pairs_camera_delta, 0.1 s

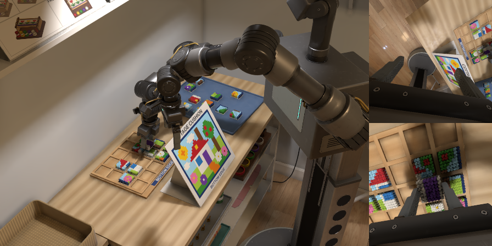R -167 86 1941, -12 73 68, 51 -54 67, 49. L -41 38 1411, 3 79 61, -29 -58 76, 110. Base. Camera 1330, -3 -79 -61

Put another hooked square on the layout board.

R: position x=-12 y=+33 z=-34 rotation rx=+0.3 ry=-1.0 rz=-0.4 grip=-10 | L: position x=+0 y=+0 z=+0 rotation rx=+0.0 ry=+0.0 rz=+0.0 | base forward=+0 left=+0 turn_left=+0.0
